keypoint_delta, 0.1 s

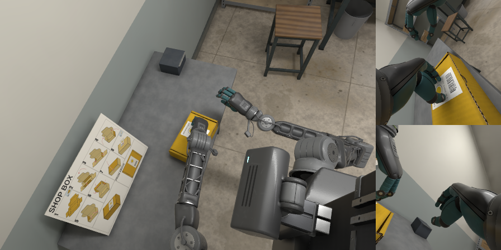R 71 1017 635, -65 45 62, -41 -89 21, 30, tips 15 24 125, 21 69 125, 4 69 125, -12 70 122. L -48 1089 508, -36 91 19, -36 5 -93, 36, tips 14 -21 125, 21 -72 126, 4 -73 125, -13 -72 122. Base. Camera 1973, -7 89 45, 100 8 0

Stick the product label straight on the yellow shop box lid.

R500500499502505500498497502t500500500i500500500m500500500r500500500 L520494489501500504498500496t502500500i500500500m500500500r500500500
